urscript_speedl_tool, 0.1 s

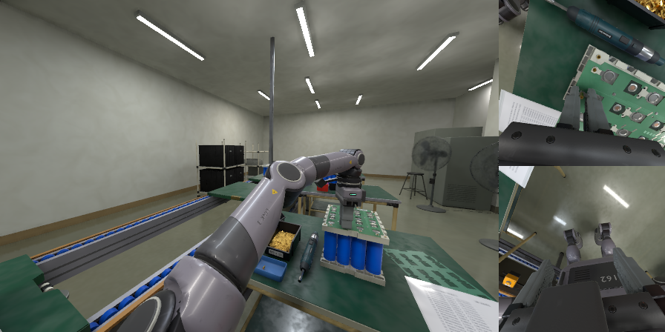R 263 48 11, 0 100 0, 30 0 -95, 94. L 312 242 516, -1 100 0, 26 1 97, 12. Camera 407, 0 11 99, 100 0 0

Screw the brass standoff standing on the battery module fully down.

speedl(in_tool([0.000, 0.000, 0.000, 0.00, 0.00, 0.00]), a=5) # right
rq_move(0) # right
speedl(in_tool([0.006, -0.003, -0.001, -0.01, 0.00, -0.03]), a=5) # left
rq_move(254) # left
